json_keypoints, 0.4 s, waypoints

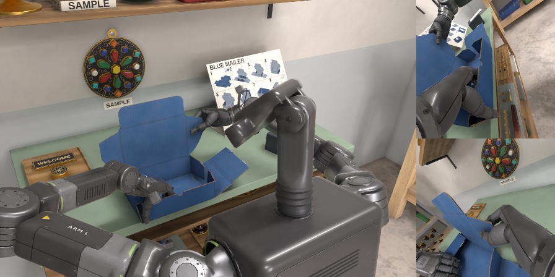R 650 -118 963, -20 91 -36, 98 22 1, 0, tips 16 40 124, 21 53 126, 6 51 125, -12 48 121, -28 49 109. L 482 81 828, 7 -6 -100, -35 93 -8, 83, tips 15 3 124, 21 -96 125, 4 -95 125, -12 -96 122, -27 -97 106. Base. Camera -300 414 1569, 73 -46 -51, -52 -86 4
{"right": {"points": [673.4, -227.2, 1006.7, 640.0, -120.1, 963.0, 659.5, -115.8, 963.2], "thumb": [16.1, 40.0, 123.6], "index": [21.5, 52.5, 125.8], "middle": [6.1, 50.6, 125.3], "ring": [-12.4, 48.1, 120.6], "little": [-28.0, 49.0, 109.5]}, "left": {"points": [473.9, 88.9, 947.6, 464.4, 129.5, 823.8, 500.2, 33.2, 832.5], "thumb": [14.7, 2.7, 124.2], "index": [21.0, -95.6, 125.3], "middle": [4.0, -95.3, 125.2], "ring": [-12.5, -96.0, 121.5], "little": [-26.8, -96.7, 106.2]}, "base": [0.0, 0.0, 0.000]}

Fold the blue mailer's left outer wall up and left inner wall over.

{"right": {"points": [673.8, -227.4, 1005.3, 639.7, -120.5, 961.6, 659.2, -116.0, 961.8], "thumb": [19.9, 81.0, 97.9], "index": [18.4, 27.2, 112.6], "middle": [4.7, 40.2, 120.0], "ring": [-11.8, 45.0, 119.1], "little": [-28.0, 48.9, 109.4]}, "left": {"points": [473.0, 90.6, 955.4, 453.5, 125.2, 831.1, 508.1, 39.4, 840.6], "thumb": [14.8, 1.9, 124.2], "index": [21.1, -95.1, 125.4], "middle": [4.0, -95.4, 125.1], "ring": [-12.1, -96.4, 121.9], "little": [-27.5, -96.7, 106.2]}, "base": [0.1, 0.1, 0.000]}
